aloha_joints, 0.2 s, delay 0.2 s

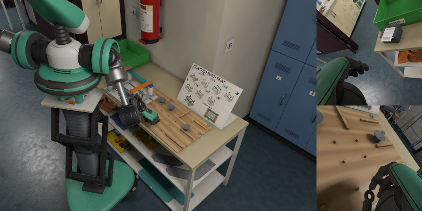R joints -41 26 -2 114 -17 -83 114, 164 -393 37, 0 0 -100, -5 -100 0, 10, tips 18 29 107, 18 64 108, 7 44 67, -10 41 59, -22 41 54. L joints 23 123 -50 138 56 -24 58, 328 379 331, 0 0 -100, -100 -1 0, 96, tips 15 12 123, 21 -106 124, 4 -106 125, -13 -107 122, -28 -104 102. Torso joints 420. Base. Camera -1022 -634 1220, 75 13 -65, 18 -98 2
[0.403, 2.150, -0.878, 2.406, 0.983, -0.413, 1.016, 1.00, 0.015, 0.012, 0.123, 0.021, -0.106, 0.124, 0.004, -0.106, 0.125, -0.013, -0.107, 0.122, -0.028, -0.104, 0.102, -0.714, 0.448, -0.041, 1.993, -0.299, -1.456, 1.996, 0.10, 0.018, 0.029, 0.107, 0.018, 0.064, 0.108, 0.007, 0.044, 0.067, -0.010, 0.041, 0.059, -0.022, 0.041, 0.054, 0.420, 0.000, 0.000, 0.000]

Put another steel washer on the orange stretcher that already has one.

[0.404, 2.150, -0.879, 2.406, 0.982, -0.413, 1.017, 1.00, 0.015, 0.012, 0.123, 0.021, -0.106, 0.124, 0.004, -0.106, 0.125, -0.013, -0.107, 0.122, -0.028, -0.104, 0.102, -0.725, 0.450, -0.031, 2.021, -0.294, -1.471, 1.987, 0.00, 0.018, 0.032, 0.105, 0.019, 0.061, 0.106, 0.007, 0.044, 0.067, -0.010, 0.041, 0.059, -0.021, 0.041, 0.053, 0.420, 0.000, 0.000, 0.000]
